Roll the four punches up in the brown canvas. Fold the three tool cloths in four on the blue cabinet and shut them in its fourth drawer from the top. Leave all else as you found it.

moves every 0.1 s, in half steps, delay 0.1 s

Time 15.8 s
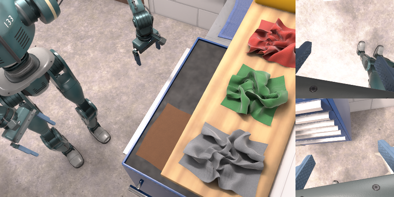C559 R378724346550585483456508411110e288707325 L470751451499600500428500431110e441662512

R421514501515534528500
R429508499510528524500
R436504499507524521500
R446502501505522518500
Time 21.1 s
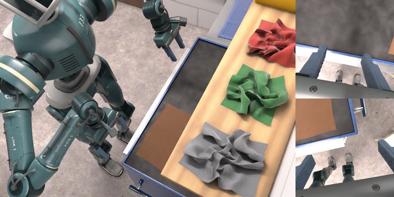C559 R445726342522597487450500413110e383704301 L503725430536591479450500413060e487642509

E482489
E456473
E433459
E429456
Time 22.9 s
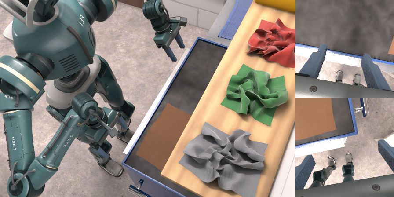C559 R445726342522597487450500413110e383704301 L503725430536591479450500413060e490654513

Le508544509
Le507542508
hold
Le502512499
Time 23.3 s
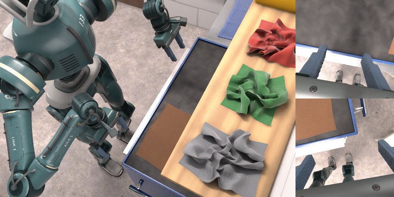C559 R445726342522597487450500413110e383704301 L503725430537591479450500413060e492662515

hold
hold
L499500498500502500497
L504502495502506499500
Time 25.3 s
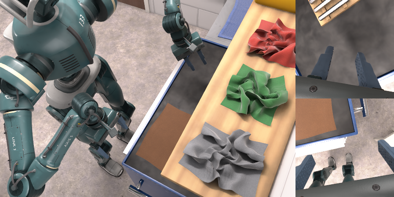C559 R445726342522597487450500413110e383704301 L523729415541589478409537479036e496646494

L525506483513528490497
L525504483511528491500
L524504481511526491500
L524504481511526491500
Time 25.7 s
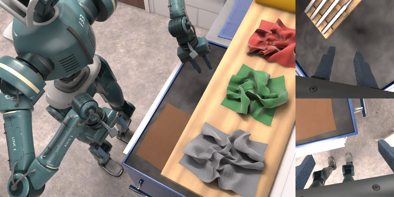C559 R445726342522597487450500413110e383704301 L529730411542588477410544502033e497646489

L526504480511528491495
L526504480511528491500
L524504481513528490497
L524504481513528490500
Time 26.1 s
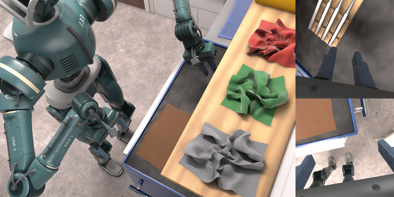C559 R445726342522597487450500413110e383704301 L534731406543587476416548526025e498646484

L522504482512526493500
L520504486509520495500
L513502490506514494500
L507502496502508496500
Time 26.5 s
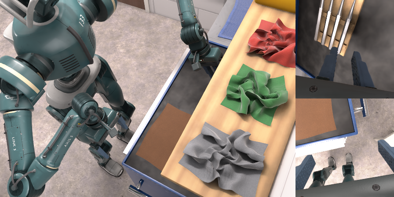C559 R445726342522597487450500413110e383704301 L539732403543587475424550542025e499646480

hold
L500500500
hold
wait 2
L498496517e500504521
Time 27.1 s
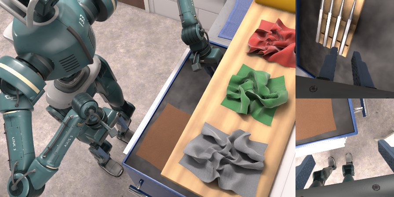C559 R445726342522597487450500413110e383704301 L539732403543587475425550543025e499646480

L499494538
L499492558
L498490575
L496488581
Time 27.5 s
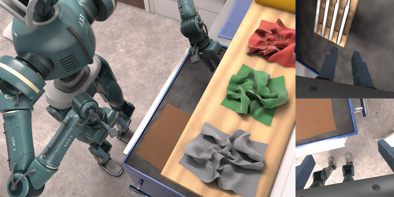C559 R445726342522597487450500413110e383704301 L538730415543586474425550543025e497646493

L496490581503500501500
L498490580
L498490580
L496490581e460538586
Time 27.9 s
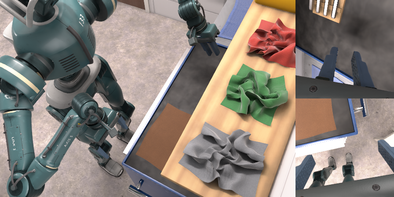C559 R445726342522597487450500413110e383704301 L538727433543587475425550543025e489649511

L496490581
L496490581
L498488580
L496490581
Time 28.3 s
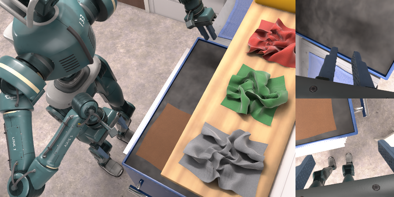C559 R445726342522597487450500413110e383704301 L537725451543587475425550543025e478663530

L497490578
L497494562
L498496545
L501498525e488532503
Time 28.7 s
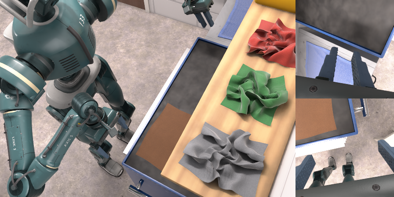C559 R445726342522597487450500413110e383704301 L536723464543586474425550544025e469688538

hold
hold
L500498500500500500500
hold
L501500497
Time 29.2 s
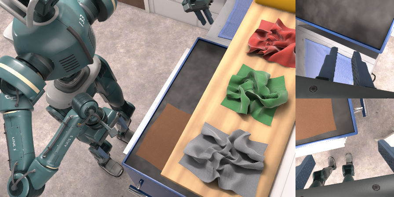C559 R445726342522597487450500413110e383704301 L536723465543587475425550544025e468688538

L499500482
L496500465
L496500445
L494502430
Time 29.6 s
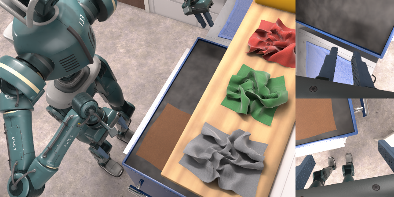C559 R445726342522597487450500413110e383704301 L536723458543587475425550544025e473674536

L494506422
L496510421
L499510422
L501512423
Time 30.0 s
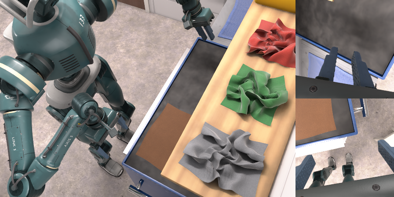C559 R445726342522597487450500413110e384704301 L535725441543587476425549544025e484651520

L505512425
L507514429
L510516429
L511518431e532498428
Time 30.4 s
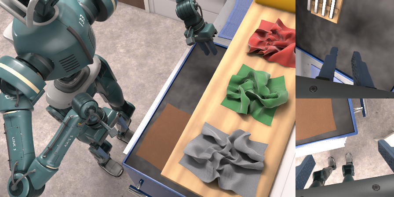C559 R445726342522597487450500413110e384704301 L537729423543587475425549544025e492645502

L514522432
L517528434
L521532432
L520534435
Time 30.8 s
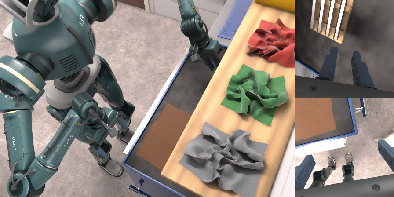C559 R445726342522597487450500413110e383704301 L540735410543587475425549544025e499647485

L519528450
L515520466
L507510484
hold
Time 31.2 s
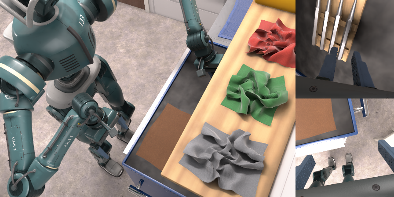C559 R445726342522597487450500413110e383704301 L543740402543587475425549544025e501650475

L500500500
hold
L500500504
L499496519e500502523
L496490537
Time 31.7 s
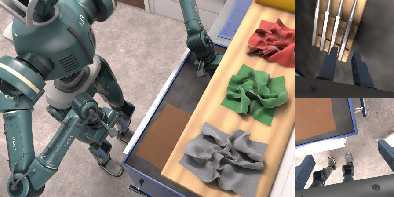C559 R445726342522597487450500413110e383704301 L543739404543587475425549544025e501650478

L493484560
L493482576
L492480581
L490480582500498500500
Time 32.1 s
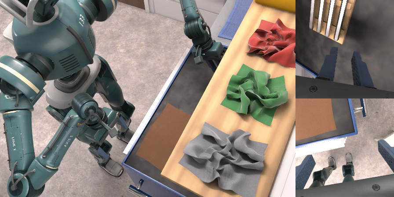C559 R445726342522597487450500413110e383704301 L541735419543587475425550544025e497648494

L490482582
L491480584500500500500
L493480583
L493482583e452538593
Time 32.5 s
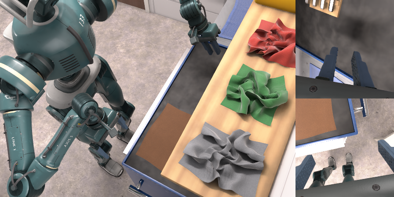C559 R445726342522597487450500413110e383704301 L539730439543586475425550543025e489651514

L491482584
L491480584
L492480581
L490484575
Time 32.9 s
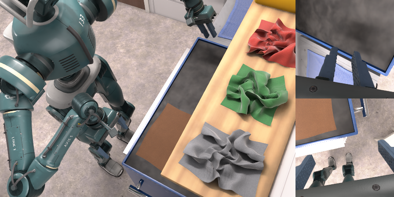C559 R445726342522597487450500413110e383704301 L537726455544586474425551543025e475668533

L492488562e454634536
L495490547
L498494529
L500498512
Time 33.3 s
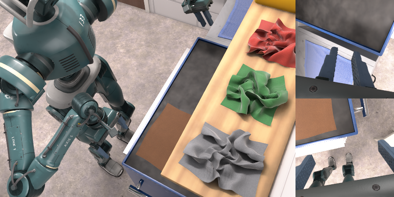C559 R445726342522597487450500413110e383704301 L536723465544586474425551543025e468690538

hold
hold
hold
hold
L499502498498498501500
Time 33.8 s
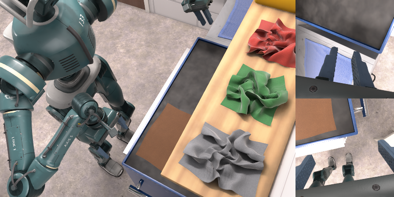C559 R445726342522597487450500413110e383704301 L536724466544586475425550543025e467690538

L499506498498496501500e501512497
L496510498499496503500e503520494
L497512495499496503500e503524494
L497514490498494504500e506528490
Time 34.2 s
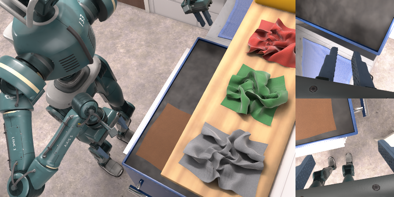C559 R445726342522597487450500413110e383704301 L535725465543587475423550540025e468694537

L494516485498494504500e508532486
L493516476498496504500e512534481
L492514470498498504500e516534477
L492510463499500503500e522534471
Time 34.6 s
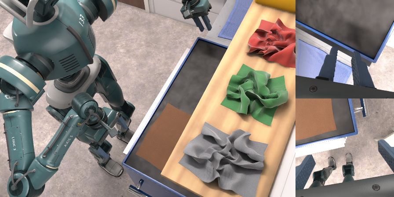C559 R445726342522597487450500413110e383704301 L534729460541588475420548537025e471701533

L492508454499500503500e528532465
L493504448
L492498447500504500500
L492494447501506497500e532516460
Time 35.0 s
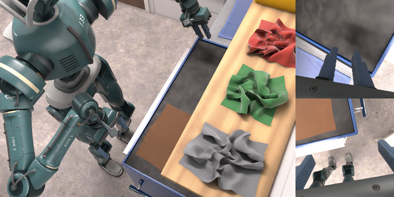C559 R445726342522597487450500413110e383704301 L532730449540588475420547538025e477707525

L493490448502504496500e533508462
L493488453502504496500e530504464
L492488458502506496500e526502469
L493490467502504496500e521500476
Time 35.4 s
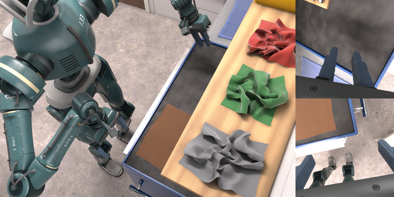C559 R445726342522597487450500413110e383704301 L530727439542587475423549542025e484709517

L497490474501502495500e517498481
L497492483501502497500e511498487
hold
hold
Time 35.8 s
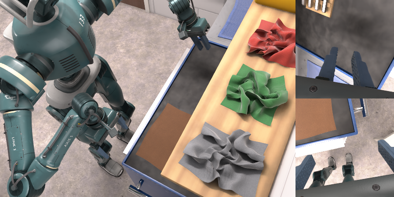C559 R445726342522597487450500413110e383704301 L530726435543587475425550543025e487708514

hold
L505500481
L509502460
L514510441
L522516430
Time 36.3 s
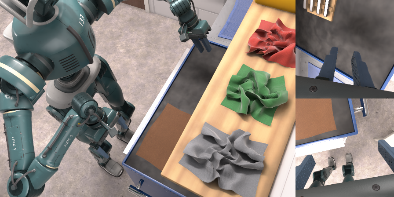C559 R445726342522597487450500413110e383704301 L531726429543587475425550543025e490711506

L523520429
L524524433501500497500
L527530438
L529534442
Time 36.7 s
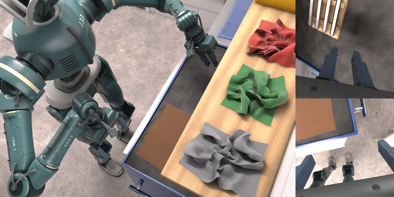C559 R445726342522597487450500413110e383704301 L537731413544587475425550543025e494715491

L530540448
L530548452
L524544465
L516532477
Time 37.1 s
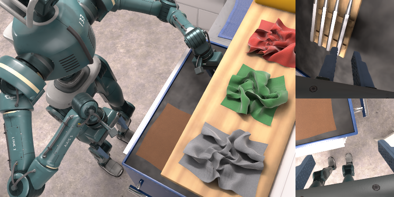C559 R445726342522597487450500413110e383704301 L543741402544587475425550543025e495718481

L509518488
hold
hold
hold
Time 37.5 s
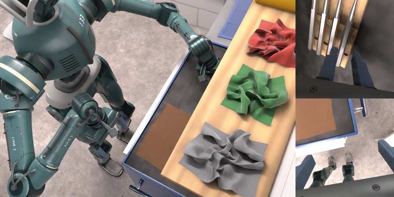C559 R445726342522597487450500413110e383704301 L545744400544586475425550543025e495719480

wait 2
L502504499
L505508497
L505510497
L505510497
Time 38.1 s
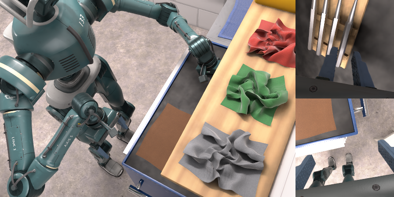C559 R445726342522597487450500413110e383704301 L546745400544586475425550543025e494719480

L505510497501502502500
L505510497
L505508497500500500497
L505510497
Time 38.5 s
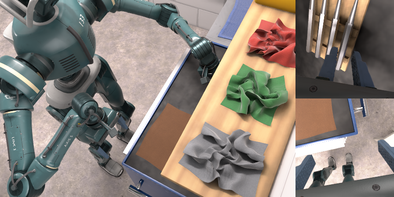C559 R445726342522597487450500413110e383704301 L547747399543587475425550544025e494719479

L505510497
L505510497
L505510497
L505510497
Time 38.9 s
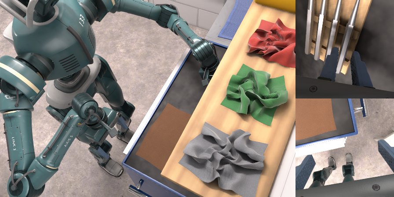C559 R445726342522597487450500413110e383704301 L548750398543587475425550544022e494720478

L505508497
L505508497
hold
hold
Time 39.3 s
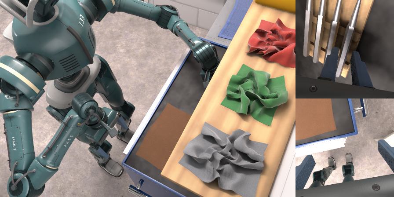C559 R445726342522597487450500413110e383704301 L549751398543587475425550544022e494720477

L500500500498500501478
hold
hold
hold
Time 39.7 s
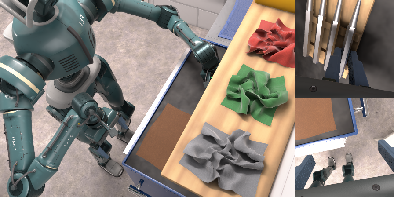C559 R445726342522597487450500413110e383704301 L549751398543587475425550543013e494720477

hold
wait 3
L491482505
L483464510
L475458512504500502500
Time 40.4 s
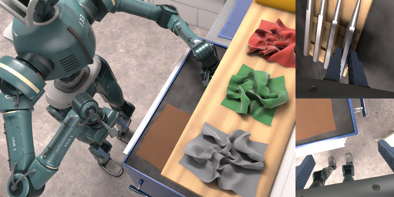C559 R445726342522597487450500413110e383704301 L547748399543587475425550543013e494719479

L466466508506500506500
L453478490507498512500
L442492471509498516500
L433498453510500517500
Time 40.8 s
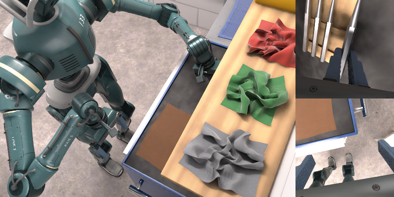C559 R445726342522597487450500413110e383704301 L537743397536591480421541545013e495718475

L428498440510500517500
L426500432510500517500
L429500430510500517500
L435500431510500517500
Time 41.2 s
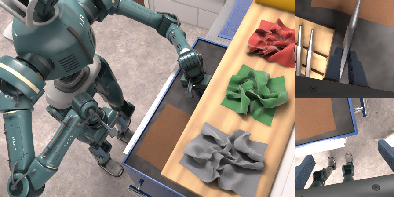C559 R445726342522597487450500413110e383704301 L521743383523597488416526548013e494717458

L440504436507500517500
L445512442507500517500
L449520444509500516500
L451530443509500516500
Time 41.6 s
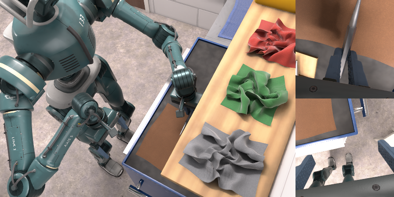C559 R445726342522597487450500413110e383704301 L509746369510599495414512549013e490715442

L455536443509500516500
L464532454505500513500
L475522468503500510500
L488512484
